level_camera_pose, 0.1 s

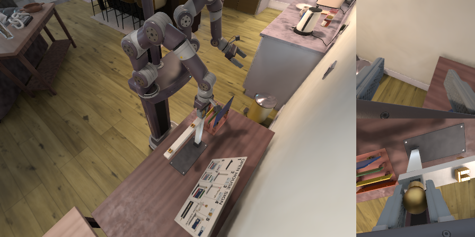R 112 677 517, 1 100 2, -70 2 -72, 33. L 413 648 929, 82 50 -29, -39 10 -92, 94. Base. Camera 1071, -2 81 58, 100 2 0
R528669379501600502430502428033 L603662482582550471461510408094 B500500500

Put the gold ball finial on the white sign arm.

R528671379501600502430502429023
